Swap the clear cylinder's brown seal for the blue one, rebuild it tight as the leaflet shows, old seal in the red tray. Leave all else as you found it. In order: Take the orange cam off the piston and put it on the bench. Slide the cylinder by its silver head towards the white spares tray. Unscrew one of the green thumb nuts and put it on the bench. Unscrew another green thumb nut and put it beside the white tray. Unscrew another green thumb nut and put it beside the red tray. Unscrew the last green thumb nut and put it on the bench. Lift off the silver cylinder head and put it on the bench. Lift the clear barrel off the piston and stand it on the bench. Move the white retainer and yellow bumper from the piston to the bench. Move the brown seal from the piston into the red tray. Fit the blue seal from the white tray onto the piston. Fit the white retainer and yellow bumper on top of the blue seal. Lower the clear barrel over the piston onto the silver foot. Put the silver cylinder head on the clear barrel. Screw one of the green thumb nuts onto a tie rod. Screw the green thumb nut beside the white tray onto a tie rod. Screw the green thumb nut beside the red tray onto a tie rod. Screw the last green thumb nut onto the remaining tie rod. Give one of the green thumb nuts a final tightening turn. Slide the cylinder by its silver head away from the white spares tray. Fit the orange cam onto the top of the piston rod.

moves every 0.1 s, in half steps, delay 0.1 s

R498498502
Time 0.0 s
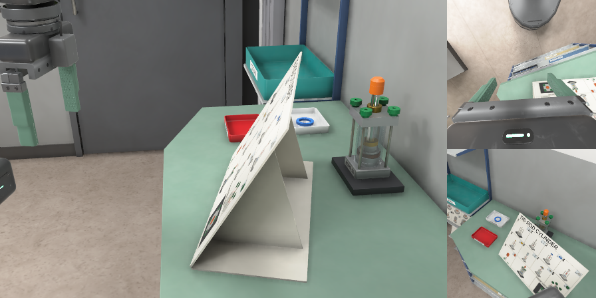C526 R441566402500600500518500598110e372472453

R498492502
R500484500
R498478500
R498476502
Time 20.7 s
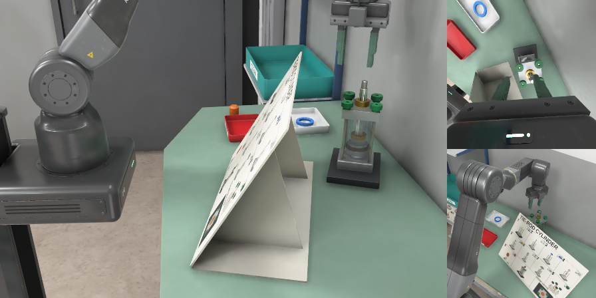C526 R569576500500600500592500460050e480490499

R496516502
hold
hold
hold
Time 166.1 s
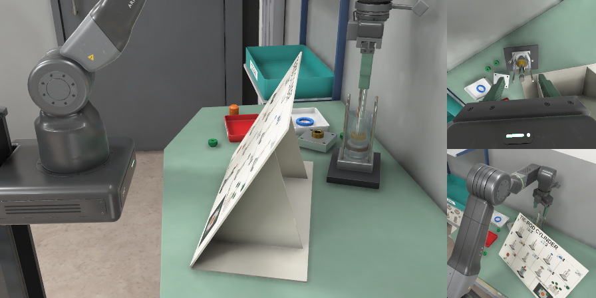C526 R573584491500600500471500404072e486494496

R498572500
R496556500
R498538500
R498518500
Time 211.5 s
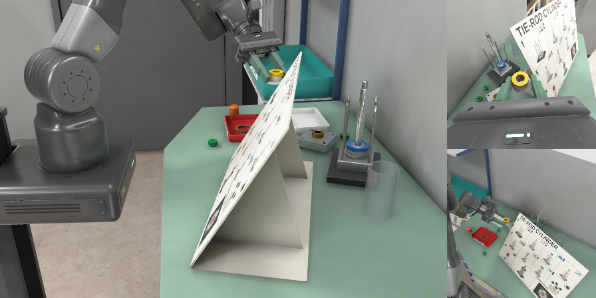C526 R532586517540550423411500454039e461487529

R592458472
R592462468
R589468466
R580476467
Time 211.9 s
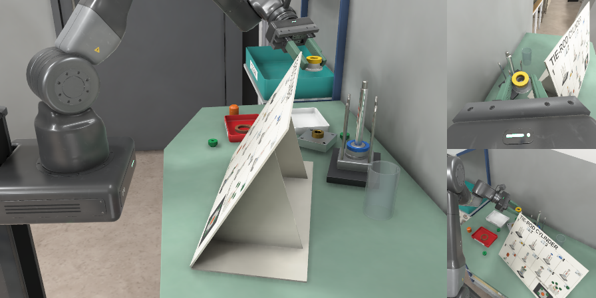C526 R553577510540550423411500454039e468488523

R568484470
R545494475
R524500483
R509500491
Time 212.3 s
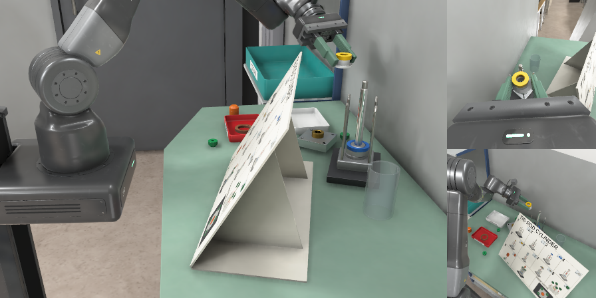C526 R566575505540550423411500454039e475492520

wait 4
R496498500
hold
hold
hold
R501498488
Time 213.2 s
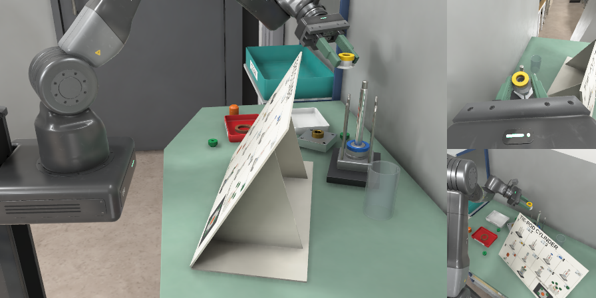C526 R566575504540550423412500453039e476492520

R507498479
R512500465
R517500458
R521500456
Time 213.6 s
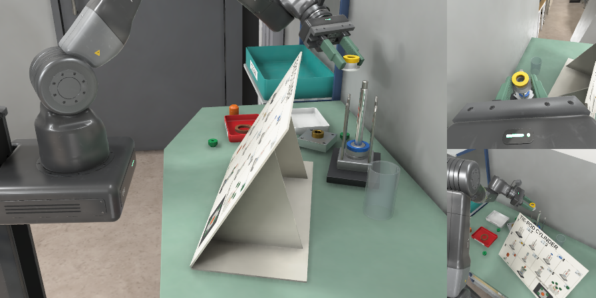C526 R568575499540550423411500453039e477492518

R521502456
R517508462
R512512469
R506518483
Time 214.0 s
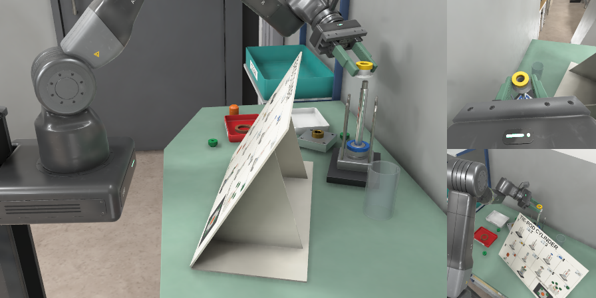C526 R573577491540550423411500453039e480493514

R501524494
R498526500
R496528500
R496528500
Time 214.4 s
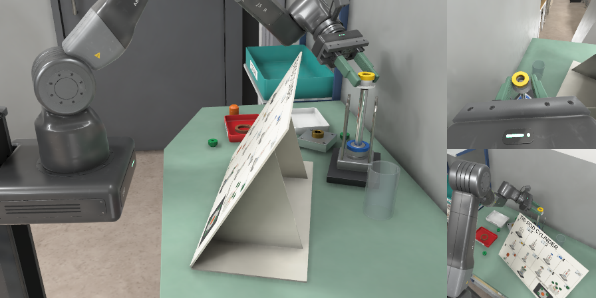C526 R574582489540550423412500453039e483495513

R498526500
R498536498
R498548498
R498544500
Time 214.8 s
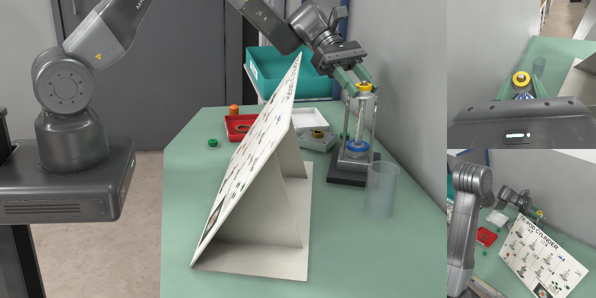C526 R574588489540550423412500453039e486498514

R496556500
R498576500
R498586498
R496574498
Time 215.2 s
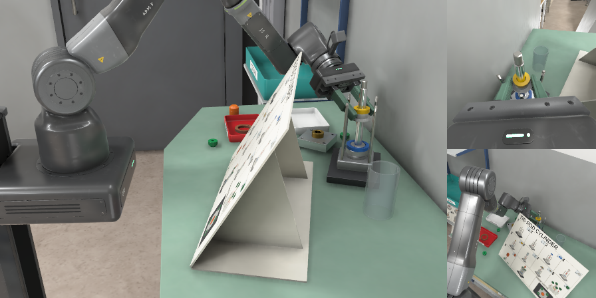C526 R574603490540550423411500454039e492504516

R496554500
R496532500502500500500
R498520498
R498514498
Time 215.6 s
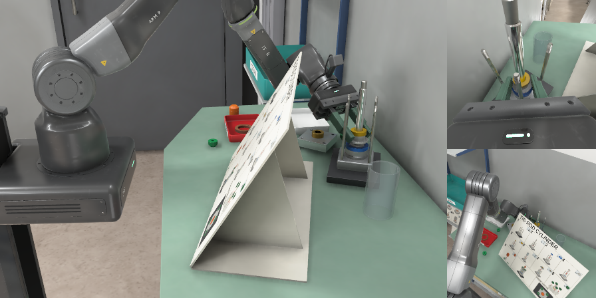C526 R574613490540550423412500453039e497512518

R498514498
R498512500
R498514500
hold
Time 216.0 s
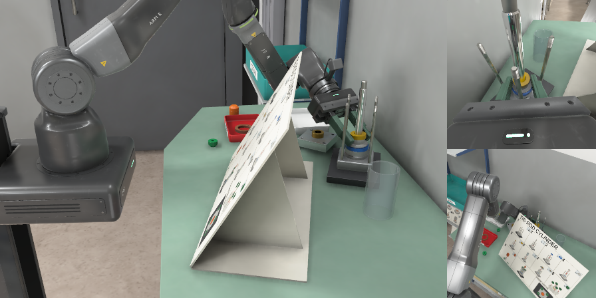C526 R574615490541549423411500453039e499513519

hold
R498512498
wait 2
R498506498
R498498498
R498490498
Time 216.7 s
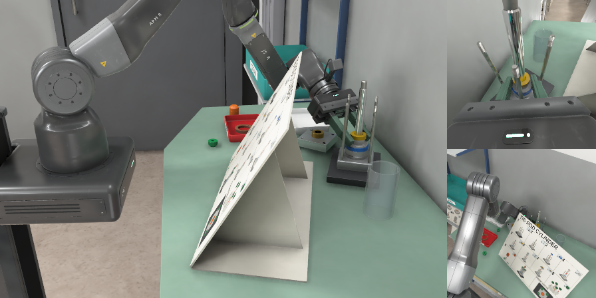C526 R574615490540549423412500453039e499514519

R498484498
hold
R498492500
hold
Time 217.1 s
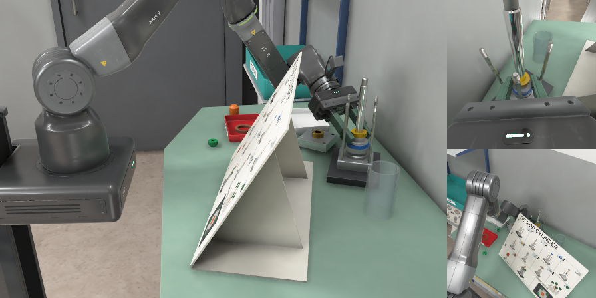C526 R574614489540551424412500453039e498512518

hold
hold
R496504500
R496508500
R498506500
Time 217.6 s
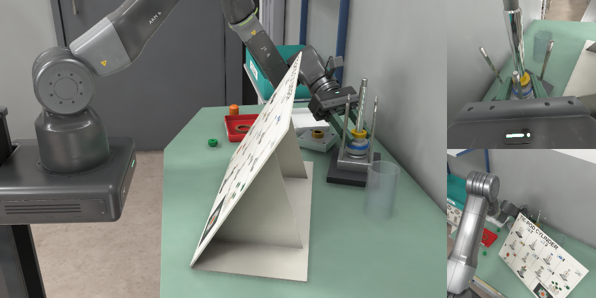C526 R574614490540550424411500453039e498512518

R498500500
hold
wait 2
R498498500498500500512
hold
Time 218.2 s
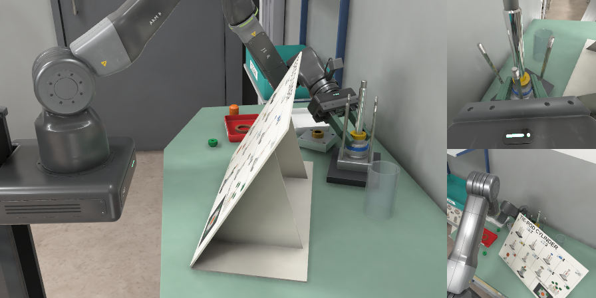C526 R574615490540550424412500453039e498513518

hold
hold
hold
hold
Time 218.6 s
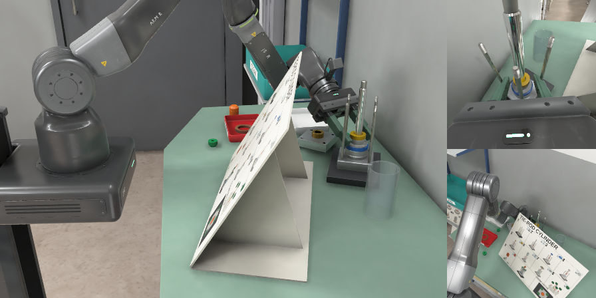C526 R574615490540550423412500453051e498513519

R493496507
R483490526
R473484545
R467482559
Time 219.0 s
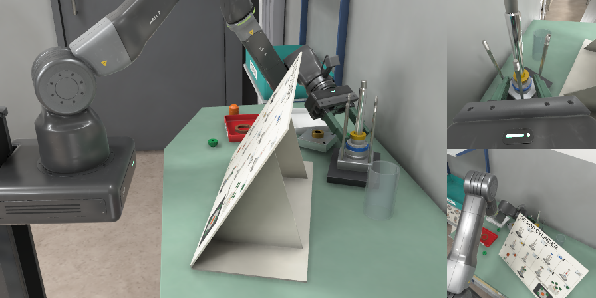C526 R571614494540550423412500453051e497512520

R472468549502500500521
R485446524504500500500
R494420503511500505500
R495394493521500510500
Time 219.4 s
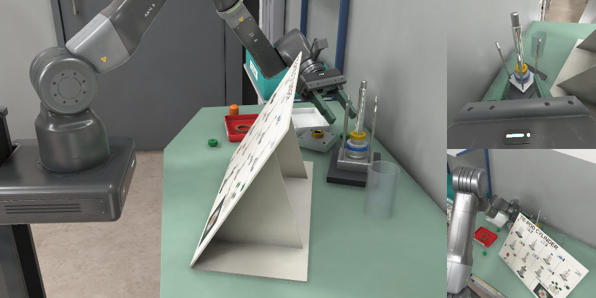C526 R567605502540552424412500453051e490507525

R496378481528498515500
R498378466534496518500
R502388446536496520500
R509400426538496521500
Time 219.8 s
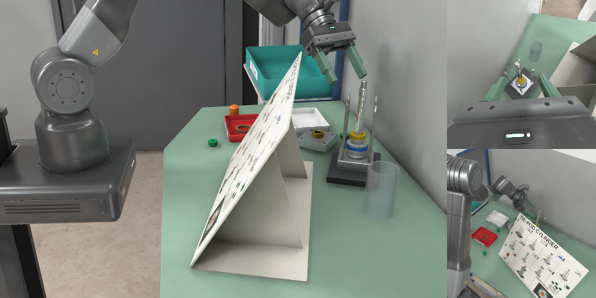C526 R567580497534572439413500451072e475490514

R513422407538496523500
R515446389536496522500
R516478381536496522500
R516512381536496522500
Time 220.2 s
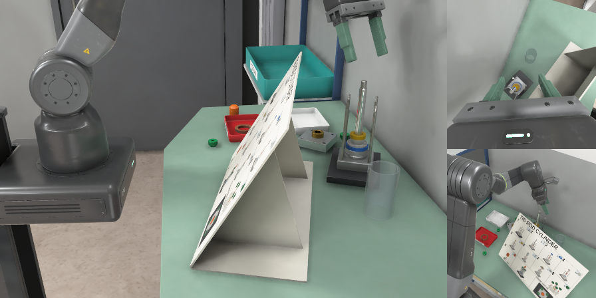C526 R570565476522590463414500449072e469483498

R515548389536496522500
R511576405536496522500
R506598428532498520500
R504612452524498515500
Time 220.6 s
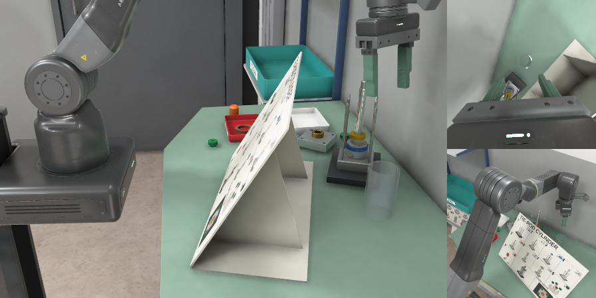C526 R573578454507599489416500446072e482490484

R501600474517498510500
R497572490
R496538498502500502500
R498514502
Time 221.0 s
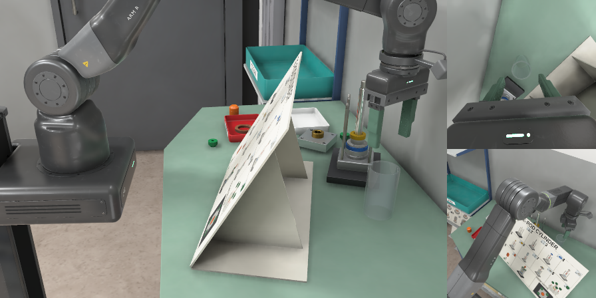C526 R574597448500600500416500446072e493500476

hold
R498498502
hold
R498504502
R498516504500500498500
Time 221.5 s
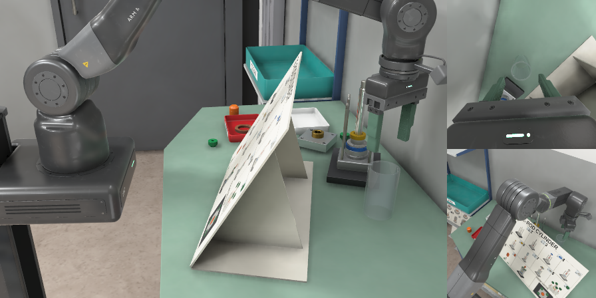C526 R574598448500600500416500446072e494501476

R498534504
R498550502
R498554500
R496540500
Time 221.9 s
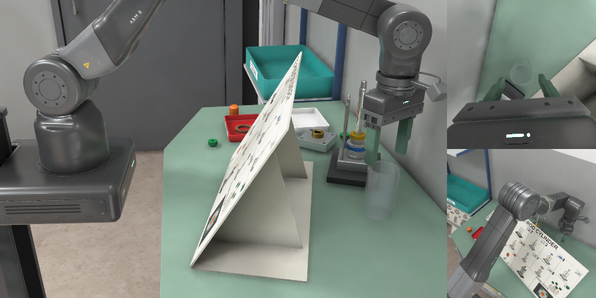C526 R574607449500600500416500446072e496503476

R496522500
R498510500
hold
hold
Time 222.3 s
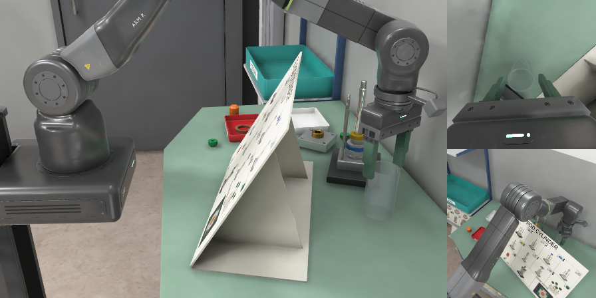C526 R574611448500600500416500446072e498506475

R498498502500500500460
R498498502500500500460
R498498502500500500460
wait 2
R498498500500500500460
R500498500500500500490
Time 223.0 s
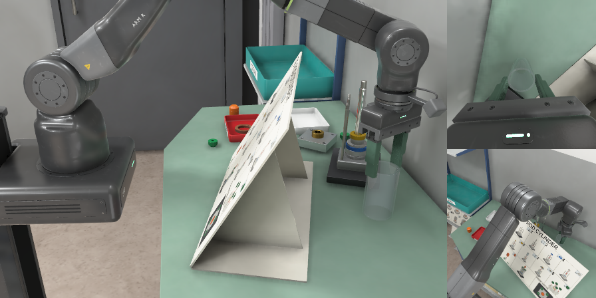C526 R574611448500600500416500446057e498506475

R500498502500500500490
R498498502500500500490
hold
hold
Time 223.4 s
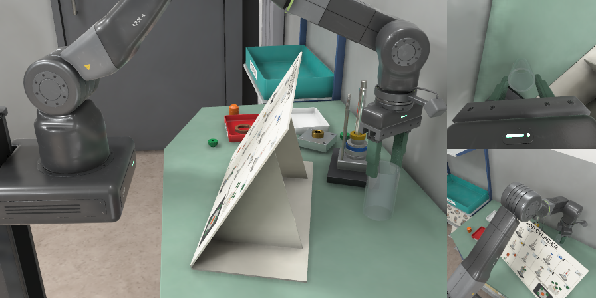C526 R574611449500600500416500446057e498506475

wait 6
R498498502
hold
hold
R498486502
R498470502
R500448504498496498500
R497428506500490500500
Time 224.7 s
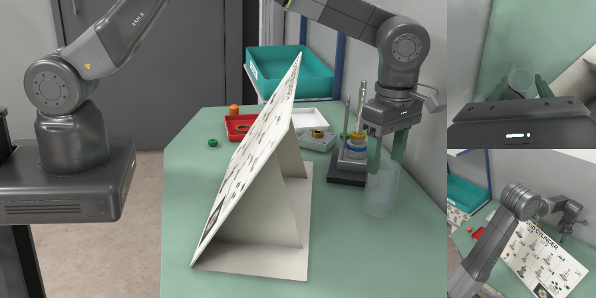C526 R574609449500600500416500446057e497505476

R498402514500480500500
R497386524500470500500
R498380538500464500500
R496384550500462500500
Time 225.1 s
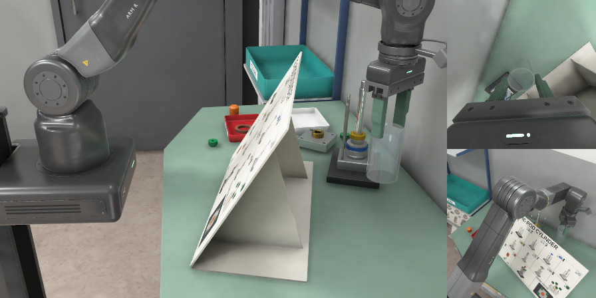C526 R574589452500600500425500434057e490497478

R497392564500462500500
R495400576500464500500
R496414588500464500500
R497426598500464500500
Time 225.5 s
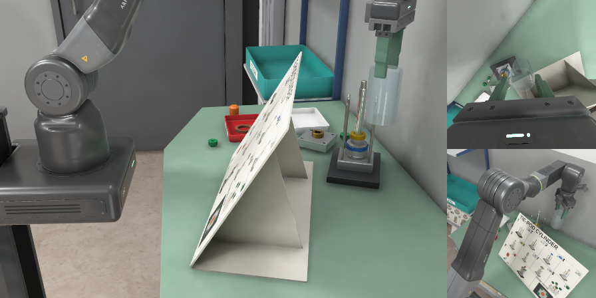C526 R573566465501600500446500416057e483491484

R496444602500468500500
R495462598502474500500
R496486572502486500500
R497504542500494500500
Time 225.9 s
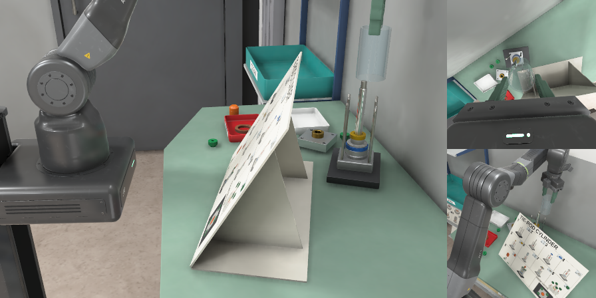C526 R573553486501600500468500405057e480489493

R498508516
R498502504
hold
hold
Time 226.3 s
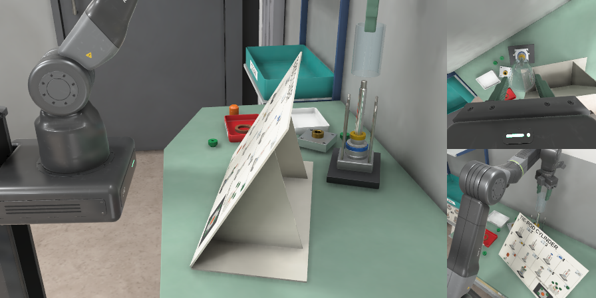C526 R573554492501600500471500404057e480489495

hold
hold
R498500498
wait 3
R496514500
R496538498
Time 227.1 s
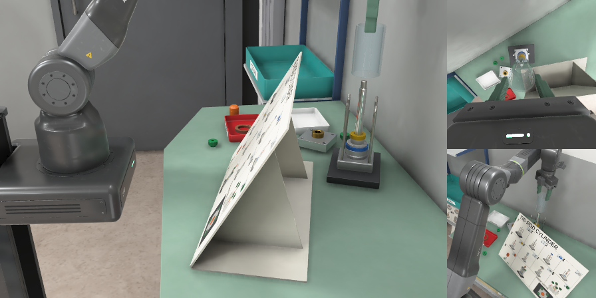C526 R573554492501600500471500404057e480489495

R498570498502500500500
R498594498
R498612500
R496616500
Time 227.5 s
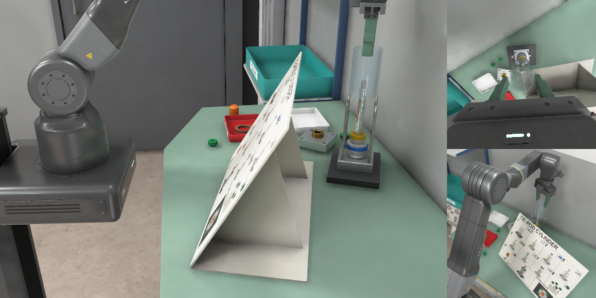C526 R573569491500600501471501404057e482490495

R496598500
R498574500
R498550500
R498536500
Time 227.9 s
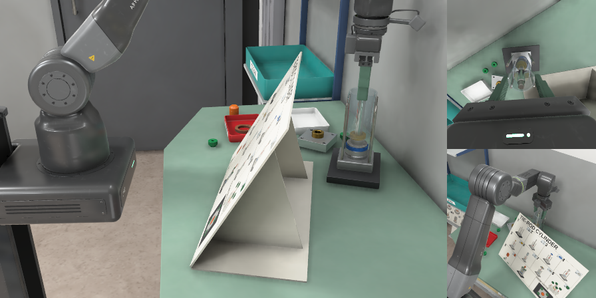C526 R573590491500600501471501404057e487495496

R498530500
R498530500
R498526500
R496522500
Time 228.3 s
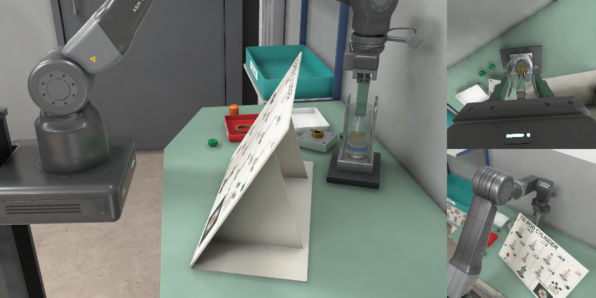C526 R573598491500600501471501404057e490497496

R498512500
R498502500
hold
hold
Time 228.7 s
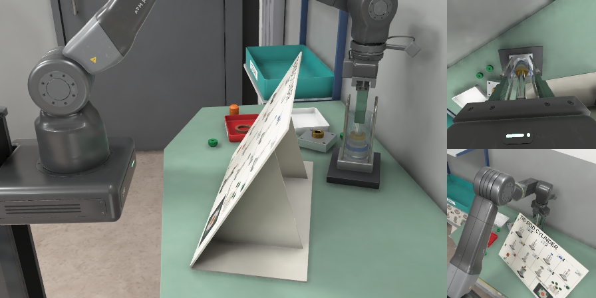C526 R573601491500600500471500404057e491498497

R498500500500500500515
hold
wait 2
R498498500
hold
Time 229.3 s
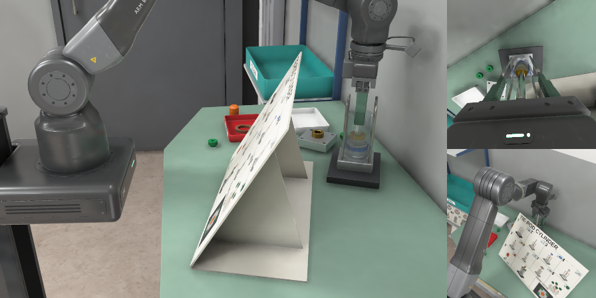C526 R573602491500600500471500404072e491498497

R498490500
R498478500
R498454500
R498426500
R498412500
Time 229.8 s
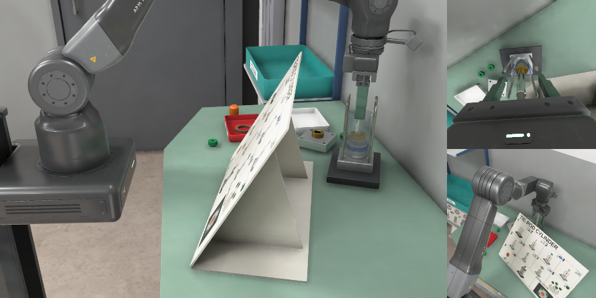C526 R573597491500600500471501404072e489497496

R498414500
R493434509500502502518
R487460527
R476488554500506500500
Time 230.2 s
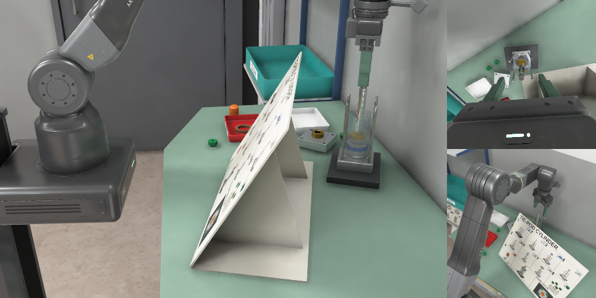C526 R572580492500600500470500405072e484492496

R463512578500512500500
R455536591500516500500
R457556592500518500500
R462574582500518500500
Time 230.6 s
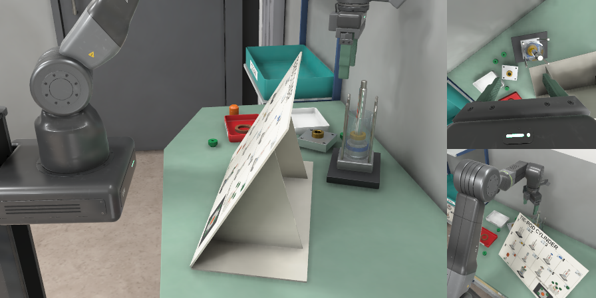C526 R565582507500600500463500407090e479489502

R468590569500518500500
R474596551502516500500
R482598534502514500500
R490584519500510500500
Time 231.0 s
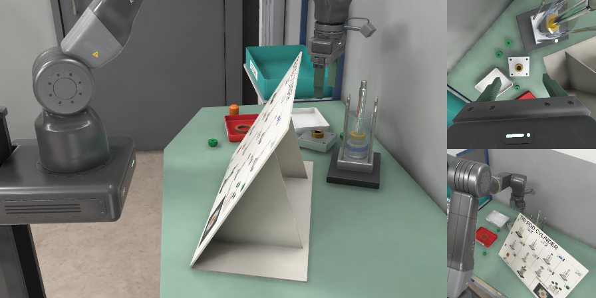C526 R559600523500600500451500413090e481493511

R495558507
R496530500500502498500
R496510498
hold
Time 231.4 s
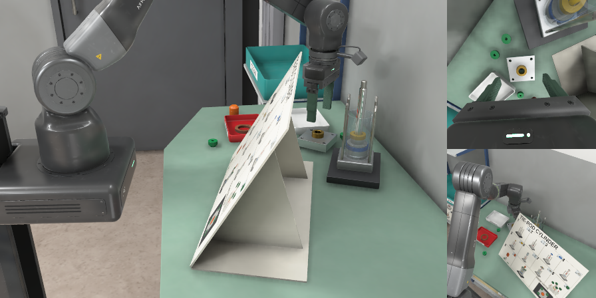C526 R558614526500600500446500416090e486498514

hold
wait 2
R500498498
hold
hold
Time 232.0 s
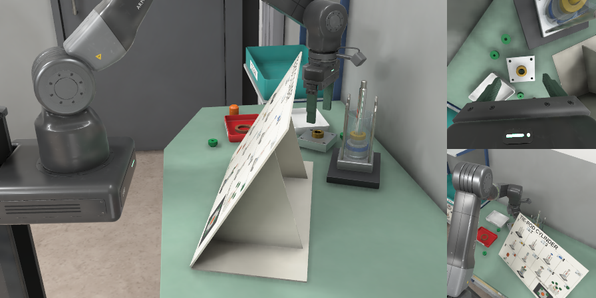C526 R558614525500600500446500416090e486498514

hold
R498514498
R498534498
R498558500
R498570500
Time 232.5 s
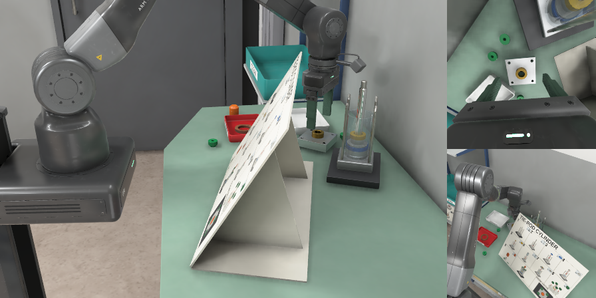C526 R558619525500600500446500416090e487499515

R496562500
R496544498502500500500
R498520498
R500504498
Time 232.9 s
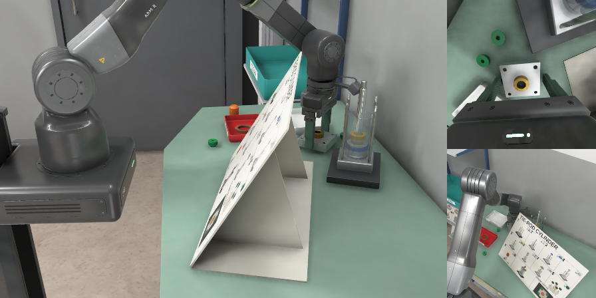C526 R557632525500600500446500416090e493506517

hold
R498498500500500500460
R498498500500500500460
R498498498500500500460
hold
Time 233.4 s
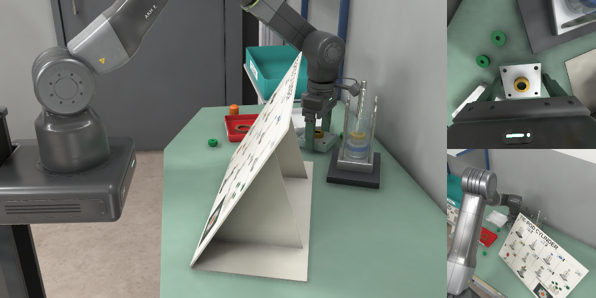C526 R558632526500600501446500416088e494506517

R498498498500500500460
R498498500500500500490
R498498500500500500490
R498498500500500500490
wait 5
R498488498
R498472498
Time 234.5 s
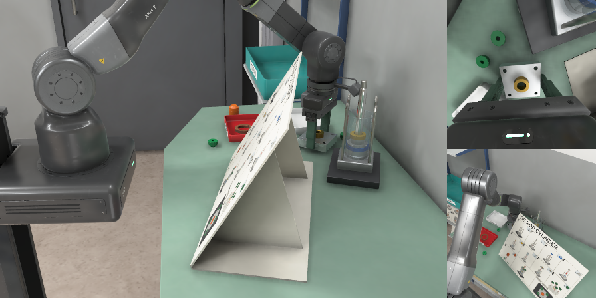C526 R558632525500600500446500416075e494507517

R498444498500498500500
R498416496500496500500
R503392488500492500500
R506376481500488500500
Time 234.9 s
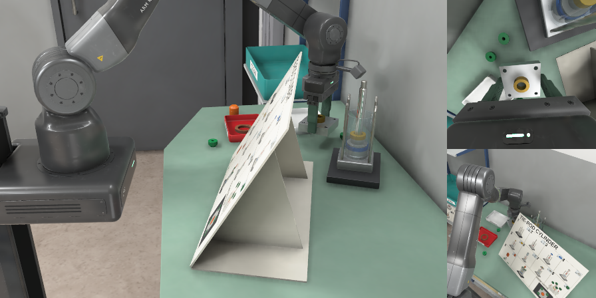C526 R558618525500600500448500414075e489501515

R511372473500486500500
R514374463500486500500
R520380450500486500500
R525386439500486500500
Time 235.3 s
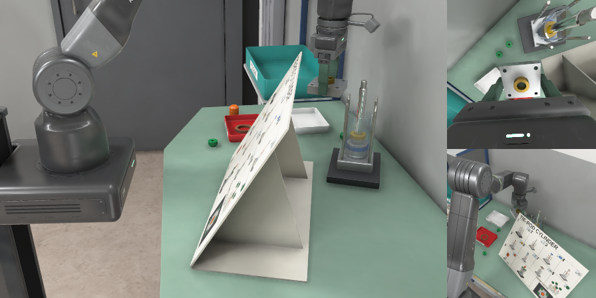C526 R561592518500600500457500410075e480491509

R533400425500486500500
R538416414500486500500
R539448410500488500500
R534480415500492500500
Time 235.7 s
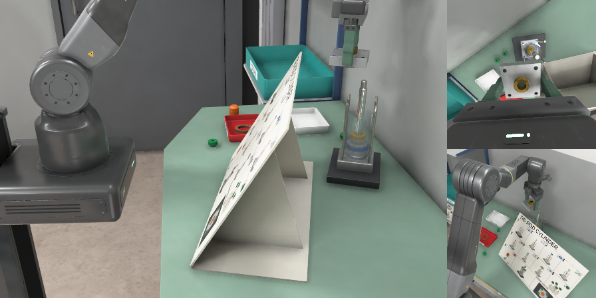C526 R568572502500600500467500406075e478489500

R523508442500496500500
R509522473
R501516492498498498500
hold
